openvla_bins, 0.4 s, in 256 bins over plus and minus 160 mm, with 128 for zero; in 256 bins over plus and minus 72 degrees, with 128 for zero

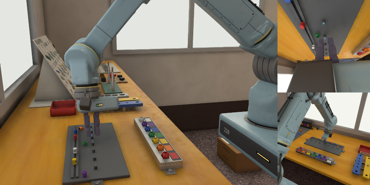R -127 102 727, 6 99 9, 94 -9 33, 11. Base. Camera 321, -1 -97 -24

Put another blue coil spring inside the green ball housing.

128 140 131 128 128 128 39 128 128 128
